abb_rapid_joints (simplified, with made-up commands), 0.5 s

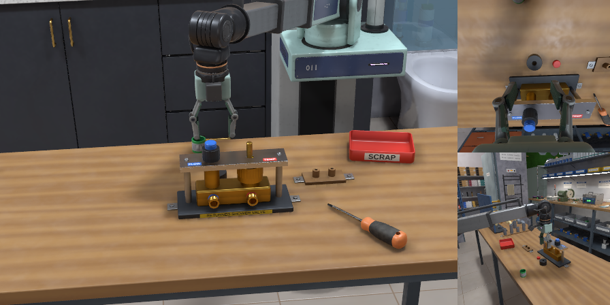R joints 29 100 177 177 0 -100 -30, 747 -394 132, 0 0 -100, 0 100 0, 62. Torso joints 503. Base. Camera 2130 -461 798, -89 6 -46, 8 100 -2
MoveAbsJ [29.5,100.4,176.6,176.6,-0.1,-100.2,-29.6], v10, fine, tool0;
g_MoveTo 62.3;
Set_torso [503.0];
Set_base [0.0,0.0,0.0];

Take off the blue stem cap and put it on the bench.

MoveAbsJ [27.7,102.8,217.8,217.8,-0.1,-102.6,-27.7], v400, fine, tool0;
g_MoveTo 40.3;
Set_base [0.0,0.1,0.0];
